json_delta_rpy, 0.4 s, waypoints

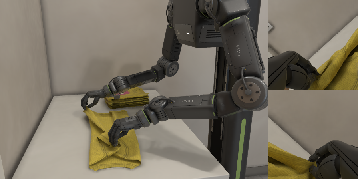R 540 -155 50, 50 0 -87, 87 1 50, 0, tips 11 42 100, 20 48 105, 3 51 105, -10 44 102, -23 46 92. L 432 187 43, 44 0 -90, -90 -1 -44, 0, tips 12 -49 99, 19 -49 106, 3 -46 105, -11 -41 102, -24 -43 92. Base. Camera 482 984 464, -15 -95 -28, -99 16 -2

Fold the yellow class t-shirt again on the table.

{"right": {"position": {"x": 0.1, "y": -0.1, "z": 0.1}, "thumb": {"thumb_x": 6.3, "thumb_y": 24.1, "thumb_z": -16.6}, "index": {"index_x": -4.1, "index_y": -16.6, "index_z": -8.5}, "middle": {"middle_x": 0.8, "middle_y": -12.3, "middle_z": -5.6}, "ring": {"ring_x": 0.0, "ring_y": 0.3, "ring_z": 0.0}, "little": {"little_x": 0.1, "little_y": 0.0, "little_z": 0.0}}, "left": {"position": {"x": -4.1, "y": 0.3, "z": 3.2}, "rotation": {"roll": 0.4, "pitch": 2.4, "yaw": 0.0}, "grip": 0.17, "thumb": {"thumb_x": 0.0, "thumb_y": 27.5, "thumb_z": 6.8}, "index": {"index_x": -0.8, "index_y": -4.8, "index_z": -0.9}, "middle": {"middle_x": -0.1, "middle_y": -8.0, "middle_z": 0.9}, "ring": {"ring_x": 0.0, "ring_y": -10.6, "ring_z": -1.1}, "little": {"little_x": 0.0, "little_y": -11.6, "little_z": 0.0}}}
